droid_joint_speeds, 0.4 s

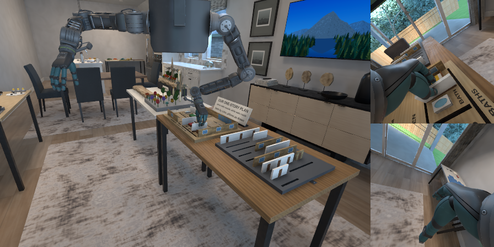R joints 78 110 -97 128 -116 39 -151, 391 -471 1207, 0 0 -100, 100 -1 0, 96, tips 15 -12 123, 21 106 124, 4 106 125, -13 107 122. L joints -14 39 -91 107 -51 -92 130, 42 141 891, 8 -2 -100, -90 -44 -6, 3, tips 15 -37 124, 24 -55 125, 6 -55 125, -10 -43 56. Torso joints 618. Base. Camera 1227 17 1366, -93 2 -37, 1 100 2

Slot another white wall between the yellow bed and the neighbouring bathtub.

[0.00, 0.00, 0.00, 0.00, 0.00, 0.00, 0.00, 0.00, 0.000, 0.000, 0.000, 0.000, 0.000, 0.000, 0.000, 0.000, 0.000, 0.000, 0.000, 0.000, 0.05, -0.08, -0.01, -0.06, 0.11, -0.07, -0.10, 1.00, 0.000, 0.000, 0.000, 0.000, 0.000, 0.000, 0.000, 0.000, 0.000, 0.000, 0.000, 0.000, -0.001, 0.000, 0.000, 0.000]
